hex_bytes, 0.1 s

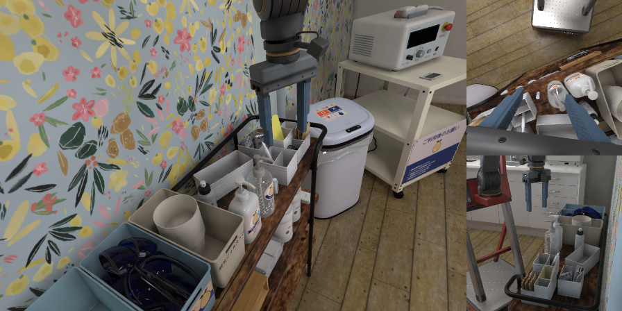R 77 308 509, 1 100 -1, -89 0 -45, 83. Camera 1297, -8 57 82, 99 14 0

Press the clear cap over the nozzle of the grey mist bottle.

74D8F784280C7F781966D
